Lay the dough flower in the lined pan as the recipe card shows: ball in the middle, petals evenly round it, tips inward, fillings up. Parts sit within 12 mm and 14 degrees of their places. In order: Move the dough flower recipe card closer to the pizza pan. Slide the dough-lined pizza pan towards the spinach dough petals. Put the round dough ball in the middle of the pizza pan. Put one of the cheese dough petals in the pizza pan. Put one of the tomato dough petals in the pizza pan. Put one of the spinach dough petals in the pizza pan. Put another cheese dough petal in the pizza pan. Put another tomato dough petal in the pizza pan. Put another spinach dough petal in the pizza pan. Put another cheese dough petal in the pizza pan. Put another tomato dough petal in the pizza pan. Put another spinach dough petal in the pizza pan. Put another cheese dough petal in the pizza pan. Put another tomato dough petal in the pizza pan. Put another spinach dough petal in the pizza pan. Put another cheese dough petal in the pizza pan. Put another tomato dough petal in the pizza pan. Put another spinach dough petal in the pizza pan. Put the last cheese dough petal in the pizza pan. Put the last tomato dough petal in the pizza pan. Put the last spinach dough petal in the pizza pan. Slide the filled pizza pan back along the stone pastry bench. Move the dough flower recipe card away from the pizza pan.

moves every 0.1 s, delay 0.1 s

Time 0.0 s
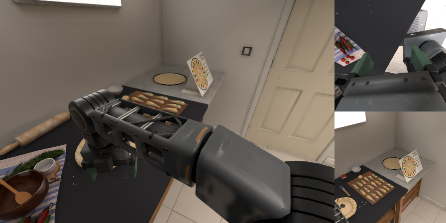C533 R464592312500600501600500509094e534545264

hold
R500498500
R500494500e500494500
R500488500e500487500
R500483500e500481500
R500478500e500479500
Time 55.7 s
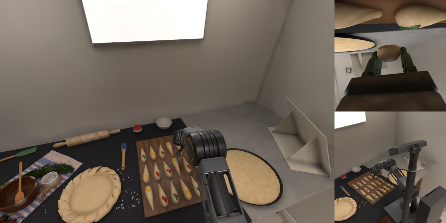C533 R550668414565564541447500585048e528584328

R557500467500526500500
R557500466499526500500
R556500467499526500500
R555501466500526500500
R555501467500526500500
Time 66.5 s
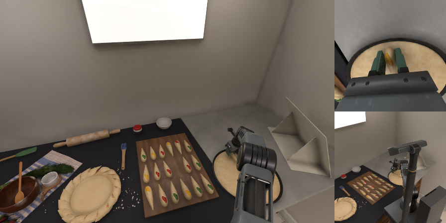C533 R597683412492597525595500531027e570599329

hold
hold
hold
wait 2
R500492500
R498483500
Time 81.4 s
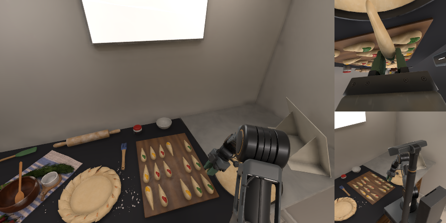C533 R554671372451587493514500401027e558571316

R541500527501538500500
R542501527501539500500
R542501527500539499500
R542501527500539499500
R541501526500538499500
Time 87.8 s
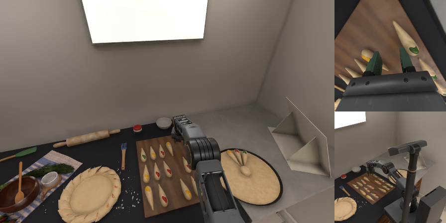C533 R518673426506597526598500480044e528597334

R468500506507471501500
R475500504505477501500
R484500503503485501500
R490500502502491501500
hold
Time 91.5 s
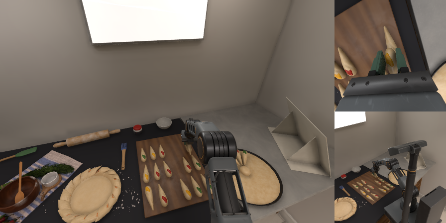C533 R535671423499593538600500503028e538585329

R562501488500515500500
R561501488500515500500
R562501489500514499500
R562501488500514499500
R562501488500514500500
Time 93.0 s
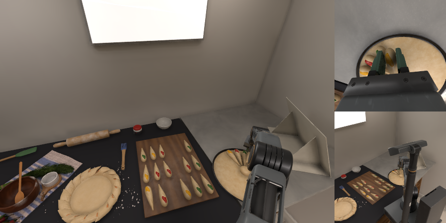C533 R627673406524593529576501435028e576595324

hold
hold
hold
hold
hold
R500505500
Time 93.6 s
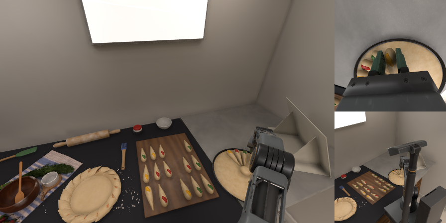C533 R631673405525593528574500433028e577596323

R500511501
R500517501499500500500
R499520500
R499517500
R500511500500500500506
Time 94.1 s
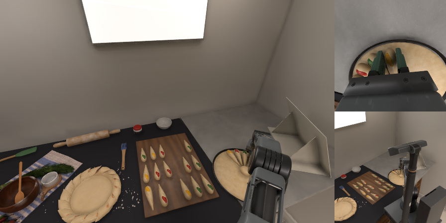C533 R631680405525593527574500433028e578600325

R500505500
hold
hold
hold
hold
R500493500
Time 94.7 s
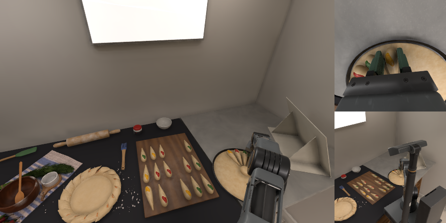C533 R631682405525593527574500433034e578602325

R499485500
R492474498499498501500
R482469497498495502510
R463477493495490504500
R446492489492486506500
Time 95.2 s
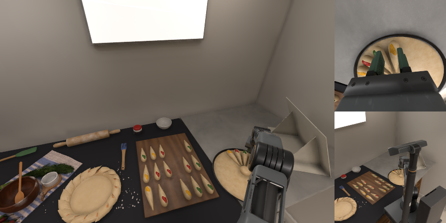C533 R626672405522594527577500436034e576594324

R438500487491484506500
R437502487490483506500
R437502487490483506500
R437502487489483505500
R438502486489482504500
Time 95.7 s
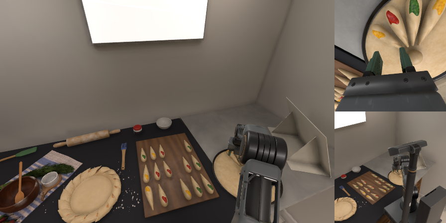C533 R593672398506599514592500462044e565581322

R438502486489482504500
R438502486489483503500
R439502486488483503500
R439501487488483502500
R440501487489483501500
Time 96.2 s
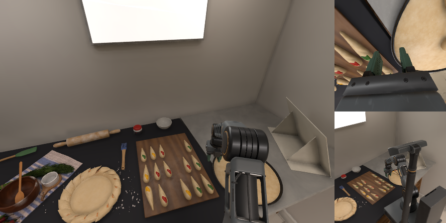C533 R561672390500600495600500492044e551576322

R441502487489483500500
R445502487489485500500
R455501490491487499500
R465500492493490499500
R477500495496493500500
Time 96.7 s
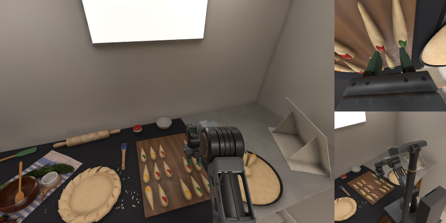C533 R534673384505597478598499520044e537577324

R487501497498496500500
R495500499
R498500500
hold
hold
hold
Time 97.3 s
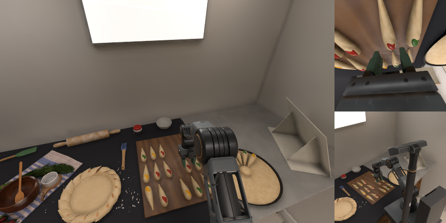C533 R528673383506597475597500525044e533578325

R501505499
R502512499499501500500
R502519499
R501521500
R500518499
R500512500
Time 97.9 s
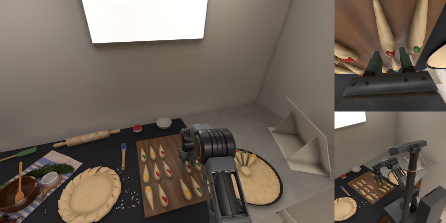C533 R529680383506596474597500524044e533582327

R500506500
hold
hold
R500500500500500500482
hold
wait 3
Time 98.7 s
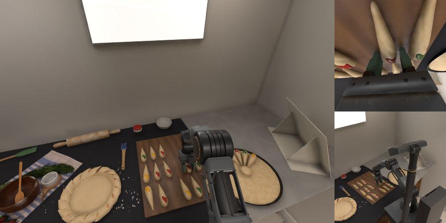C533 R529683383506596474597500524043e533584328

hold
hold
hold
hold
hold
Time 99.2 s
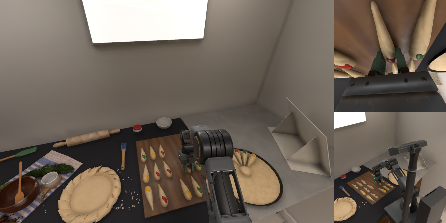C533 R529683383506596474597500524028e533584328

R500492500
R502483500500499500500
R509472501500496500500
R520468501500491500500
R539478504500482500500
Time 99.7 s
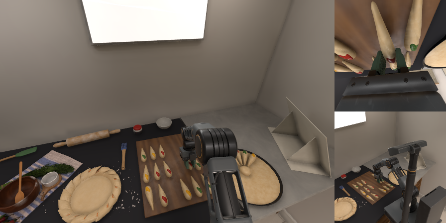C533 R532675383507597475596500528027e534580326

R556492506500474501500
R565500508500469501500
R565502507501469500500
R565502507501469499500
R565502507500468500500
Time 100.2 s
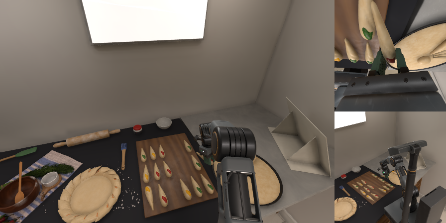C533 R561671386518597482572500570028e544577324

R565502508500468500500
R565502508501469500500
R565502508501469500500
R565502508501468500500
R565502508501468499500
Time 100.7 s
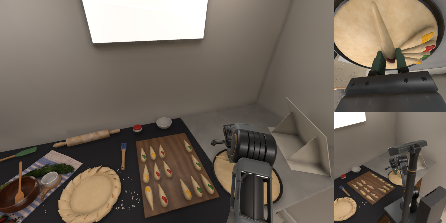C533 R595672390524597494523501597028e559581324

R565502509501469499500
R563502509501470500500
R559502508501471500500
R550502506501475500500
R539501505501480500500
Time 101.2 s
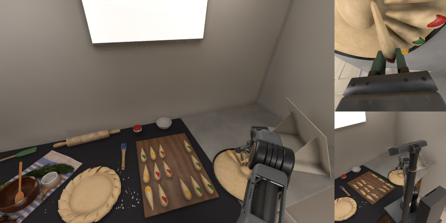C533 R628673394524597508469500595028e574591323

R526501504501487500500
R514501503501493499500
R506500502
hold
R500500500500500500500
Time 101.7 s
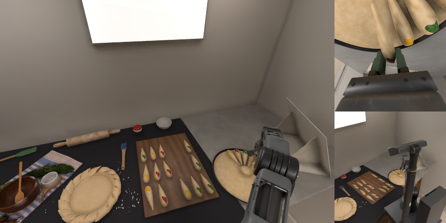C533 R638673396523597513453500589027e581599322

hold
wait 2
R500505500
R501511500
R501518500
R501521500
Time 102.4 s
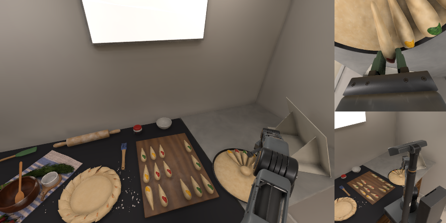C533 R638677396523597512453500588027e581600323

R500517500
R500511500500500500507
R500505500
hold
hold
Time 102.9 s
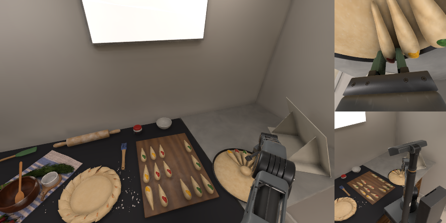C533 R638683396523597512453500589029e582605324

hold
hold
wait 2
R500492500
R499483500500501500500
R492472496500505500500
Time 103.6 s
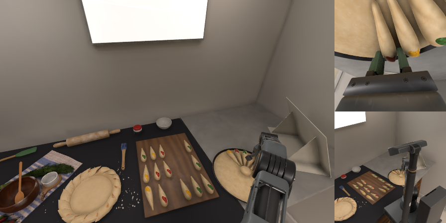C533 R638681395523597512454500589034e582604323

R482468492500510500510
R465477483499520500500
R451492475499529500500
R443500472499534499500
R441501471499535499500
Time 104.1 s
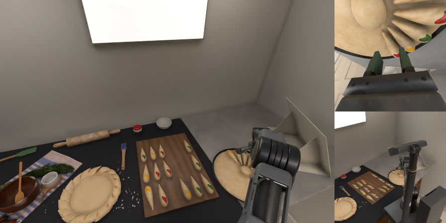C533 R622671387526597504485499599045e574586320

R441501471499535500500
R441502471499535500500
R441502472499535500500
R440502471499535500500
R440501471500535500500
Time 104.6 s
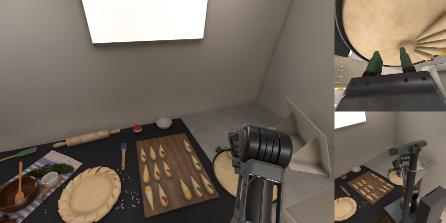C533 R591672373524596488546500589044e559572316

R440501472500535501500
R441502473499534501500
R444502474499532500500
R453501478499527500500
R463501483499522501500
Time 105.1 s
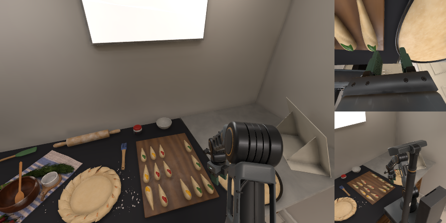C533 R561673358513596477588499547044e547564311

R476501490500514501500
R486501494500508501500
hold
hold
R500500500500501500500
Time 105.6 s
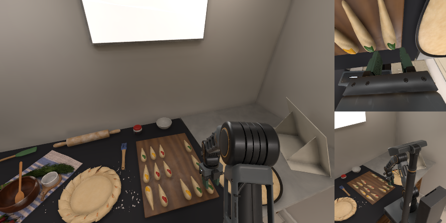C533 R552673354508597475595500531044e543562309

hold
hold
hold
R502506500
R503512500500499500500
R502519499
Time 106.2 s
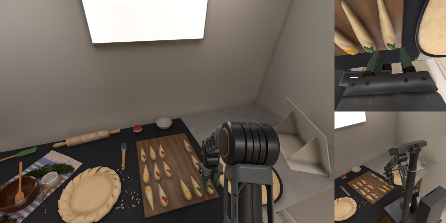C533 R552674354508597475595500530044e543562310

R501522499
R501518499
R501512500
R500505500
hold
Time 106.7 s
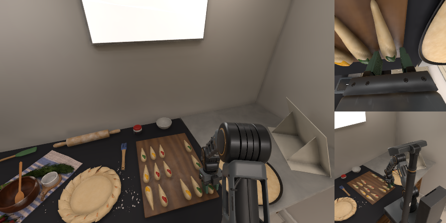C533 R553683354508597475595500530044e544567315

hold
R500500500500500500482
hold
hold
hold
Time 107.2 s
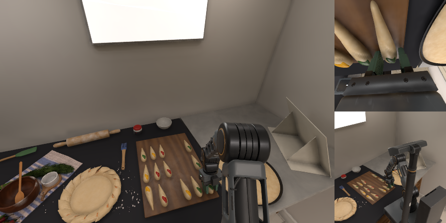C533 R553683354508597475595500530034e544567315

hold
hold
hold
hold
R500493500
R501484501
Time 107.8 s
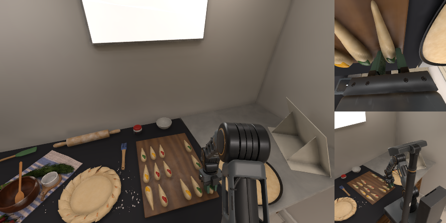C533 R553683354508597475595500530028e544567315

R508474503500497500500
R518469506500492500500
R536478512500484501500
R552492517500477501500
R561501520500473500500
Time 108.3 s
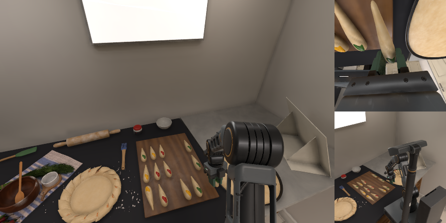C533 R561671357511597477591500542028e547562310

R563502520500472500500
R562502520500472500500
R562503521500472499500
R562503522501472499500
R562503521501472500500
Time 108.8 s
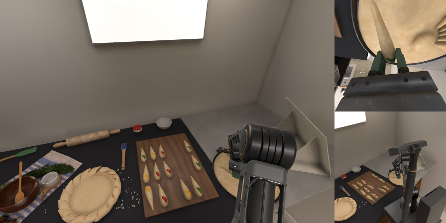C533 R592672367520597484560501580028e559570314

R562503520501472500500
R561503521501472500500
R559502521501473500500
R556502520501474500500
R547502517501478499500
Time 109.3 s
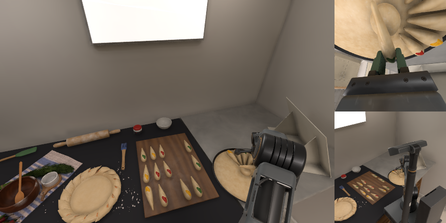C533 R624673378525597496515501599028e574582317

R537503513501483499500
R524502509501489499500
R514501505500494500500
R505500503500497500500
hold
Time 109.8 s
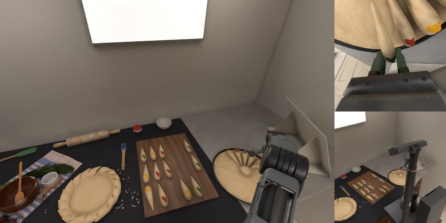C533 R641674384525597503488501599028e582593319

hold
hold
hold
R501505501
R501511501501500499500
R501518501
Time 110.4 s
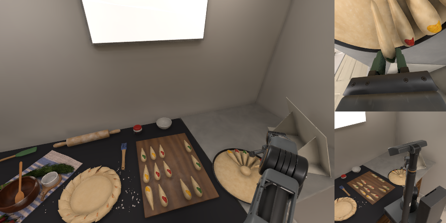C533 R642675384525597503487500599028e583594319

R500520500
R500517500
R500511500500500500506
R499506500
hold
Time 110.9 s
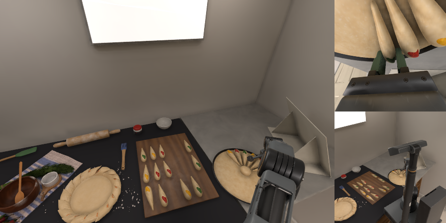C533 R642683384526596504487500599028e583599321

hold
hold
hold
R500491500
R499482500
R491471498500502501500
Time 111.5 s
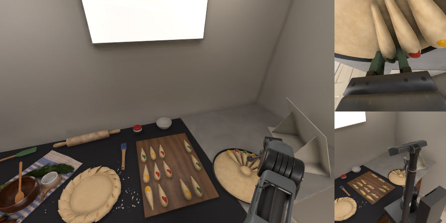C533 R642682384526596504487500599034e583598320

R478469495500505501510
R459477492500509502500
R443491488499513503500
R436500487499515503500
R435502487500516503500
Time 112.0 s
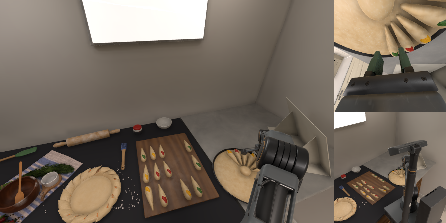C533 R626671381524597501499499600044e575582317

R434502486500516503500
R434501486500516504500
R435501487500516504500
R434501487500516503500
R434502487500515503500
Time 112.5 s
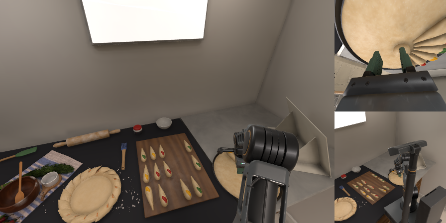C533 R592671374518598496527499596044e560570314

R434502487500515504500
R435502487501516504500
R435501487501516503500
R435501487501516503500
R434502488501516503500
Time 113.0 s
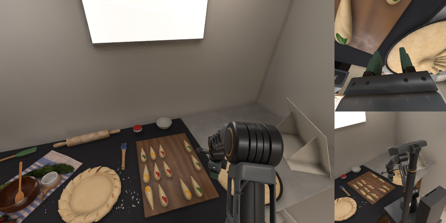C533 R558672367511599494553499585044e545563311

R435502488502515503500
R435502488502515503500
R434501488502516502500
R435501488502516502500
R435502488502516503500
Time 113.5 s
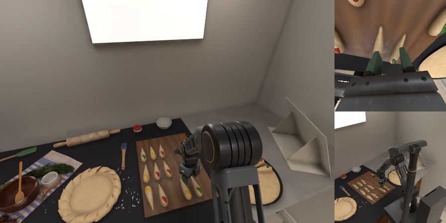C533 R524673361506600495574499567044e531560307

R434502488502516503500
R436501489502515502500
R439501490503514502500
R447501491502512502500
R458501492502510501500
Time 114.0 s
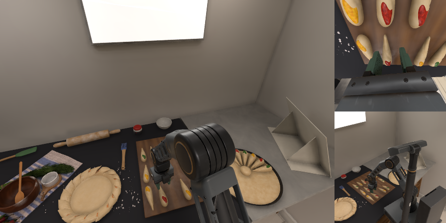C533 R491673354501600498590500545044e517561304

R473501496501507501500
R484501498501504501500
hold
R498500500
R499500500
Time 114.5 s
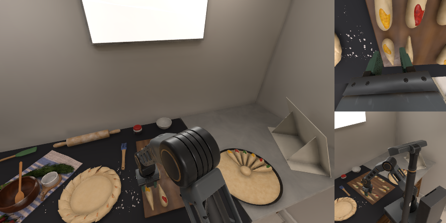C533 R477674352500600500594500534044e511563303

hold
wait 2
R498505500
R496512500
R497520500499501500500
R498523500
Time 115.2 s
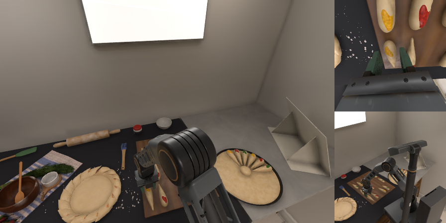C533 R476677352500600500594500534044e510564304

R500519500500500500500
R500512500
R500506500
hold
hold
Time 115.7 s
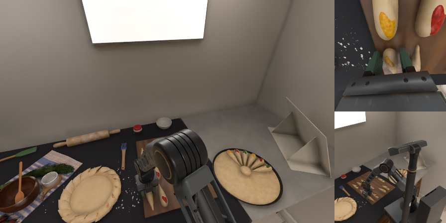C533 R476684352500600500594500534044e507569308

R500499500500500500482
hold
hold
hold
hold
hold
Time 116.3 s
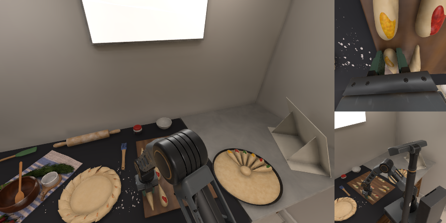C533 R476684352500600500594500534030e507569308

hold
hold
R501492500
R502482500500501500500
R509471501500503500500
R520467502500507500500
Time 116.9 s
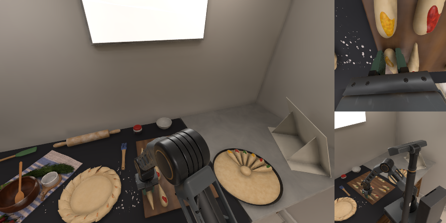C533 R476681352500600500594500534027e508567306

R539477505500514500500
R556491507500521500500
R564500508500524500500
R565502507500524500500
R565502507500524499500
